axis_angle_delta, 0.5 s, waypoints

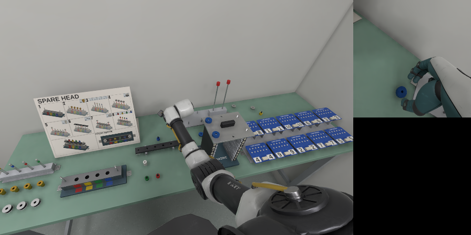R 610 -326 49, 0 0 -100, 96 -26 0, 42, tips 15 18 125, 23 75 125, 6 75 126, -10 40 66, -22 40 59. Base. Head -28 45. Camera 67 -42 713, 62 -33 -71, -47 -88 0

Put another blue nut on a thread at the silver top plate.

position: -0.1 -0.1 -3.9; rotation: 0.70 -0.21 0.69 0.7; gripper: 4.2; thumb: 0.0 0.0 0.0; index: 0.0 -0.1 0.1; middle: 0.0 0.0 0.0; ring: 0.0 0.0 0.0; little: 0.0 0.0 -0.1
base: 0.0 0.0 0.0
